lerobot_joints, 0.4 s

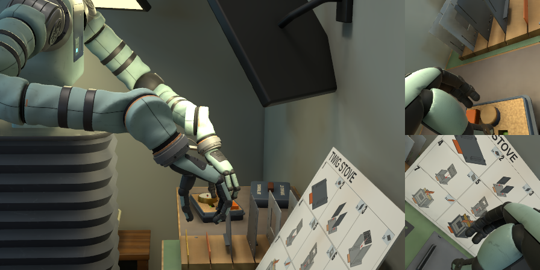R joints -21 69 15 99 84 -56 17, 350 -565 187, 0 0 -100, 100 -9 0, 33, tips 12 17 104, 18 62 105, 3 62 105. L joints 42 17 -65 84 43 -59 44, 423 -58 60, 0 -1 -100, -69 72 0, 35, tips 13 -16 104, 18 -63 105, 3 -63 105. Torso joints 357. Camera 286 -1657 568, 6 98 -21, 100 -6 1
{"right_j1.pos": -21.4, "right_j2.pos": 69.0, "right_j3.pos": 14.8, "right_j4.pos": 98.6, "right_j5.pos": 84.2, "right_j6.pos": -55.5, "right_j7.pos": 17.0, "right_grip.pos": 41, "right_thumb_x.pos": 12.2, "right_thumb_y.pos": 16.7, "right_thumb_z.pos": 104.3, "right_index_x.pos": 17.5, "right_index_y.pos": 62.1, "right_index_z.pos": 105.3, "right_middle_x.pos": 3.0, "right_middle_y.pos": 62.0, "right_middle_z.pos": 105.0, "left_j1.pos": 42.3, "left_j2.pos": 17.1, "left_j3.pos": -65.2, "left_j4.pos": 83.6, "left_j5.pos": 43.3, "left_j6.pos": -59.3, "left_j7.pos": 43.9, "left_grip.pos": 43, "left_thumb_x.pos": 12.6, "left_thumb_y.pos": -15.9, "left_thumb_z.pos": 104.2, "left_index_x.pos": 18.3, "left_index_y.pos": -63.0, "left_index_z.pos": 105.3, "left_middle_x.pos": 3.4, "left_middle_y.pos": -63.3, "left_middle_z.pos": 105.2, "t1.pos": 357.3}

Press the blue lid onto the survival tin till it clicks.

{"right_j1.pos": -21.4, "right_j2.pos": 69.0, "right_j3.pos": 14.7, "right_j4.pos": 98.6, "right_j5.pos": 84.2, "right_j6.pos": -55.5, "right_j7.pos": 17.0, "right_grip.pos": 41, "right_thumb_x.pos": 12.3, "right_thumb_y.pos": 16.8, "right_thumb_z.pos": 104.3, "right_index_x.pos": 17.6, "right_index_y.pos": 62.6, "right_index_z.pos": 105.4, "right_middle_x.pos": 3.0, "right_middle_y.pos": 62.0, "right_middle_z.pos": 104.9, "left_j1.pos": 37.8, "left_j2.pos": 17.3, "left_j3.pos": -60.4, "left_j4.pos": 90.5, "left_j5.pos": 35.7, "left_j6.pos": -73.7, "left_j7.pos": 63.5, "left_grip.pos": 43, "left_thumb_x.pos": 12.7, "left_thumb_y.pos": -15.1, "left_thumb_z.pos": 104.3, "left_index_x.pos": 18.3, "left_index_y.pos": -62.8, "left_index_z.pos": 105.3, "left_middle_x.pos": 3.4, "left_middle_y.pos": -62.7, "left_middle_z.pos": 105.1, "t1.pos": 357.5}
